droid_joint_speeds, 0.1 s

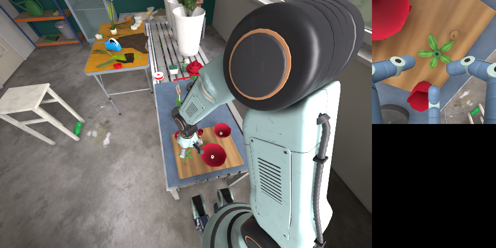R joints -19 19 128 -9 24 -59, 327 123 106, 0 -1 -100, 7 100 -1, 45, tips 0 -38 140, 23 14 133, -23 14 133. Torso joints 196. Base. Camera 47 194 741, 56 -13 -82, -22 -97 0

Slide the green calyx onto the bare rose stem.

[0.00, 0.00, 0.00, 0.00, 0.00, 0.00, 0.76, 0.000, 0.033, -0.006, 0.000, 0.000, 0.000, 0.000, 0.000, 0.000, 0.000, 0.000, 0.000, 0.00]
